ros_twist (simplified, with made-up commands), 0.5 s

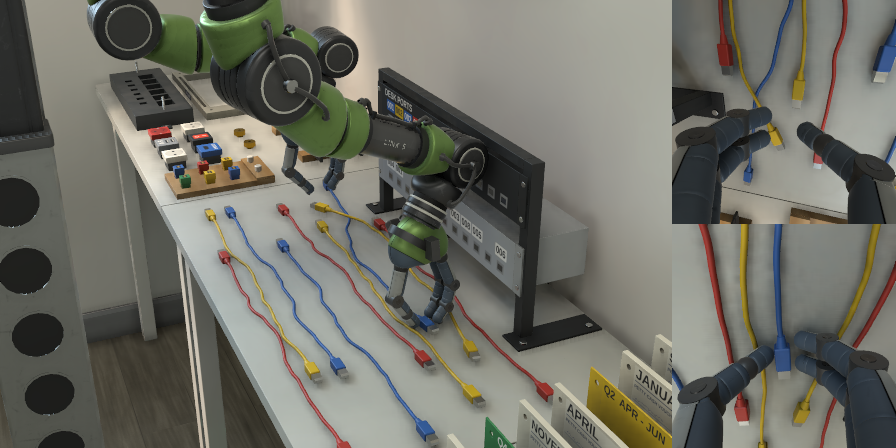R 411 -160 818, 5 -9 -99, 99 14 4, 18, tips 0 -18 146, 12 17 147, -12 17 146. L 393 218 885, 18 1 -98, -98 4 -18, 22, tips 0 20 145, 12 -19 147, -12 -19 147. Base. Camera -118 -1195 1527, 32 84 -43, 93 -37 -3

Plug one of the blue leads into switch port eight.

right_twist: {linear: {x: -0.001, y: -0.002, z: -0.002}, angular: {x: 0.00, y: 0.00, z: 0.00}}
right_gripper: {position: 0.013}
right_thumb: {thumb_x: 0.000, thumb_y: 0.012, thumb_z: -0.002}
right_index: {index_x: 0.000, index_y: -0.006, index_z: -0.001}
right_middle: {middle_x: 0.000, middle_y: -0.008, middle_z: 0.000}
left_twist: {linear: {x: 0.000, y: 0.000, z: 0.000}, angular: {x: 0.00, y: 0.00, z: 0.00}}
left_gripper: {position: 0.022}
left_thumb: {thumb_x: 0.000, thumb_y: 0.000, thumb_z: 0.000}
left_index: {index_x: 0.000, index_y: 0.000, index_z: 0.000}
left_middle: {middle_x: 0.000, middle_y: 0.000, middle_z: 0.000}
cmd_vel: {linear: {x: 0.000, y: 0.000}, angular: {z: 0.000}}
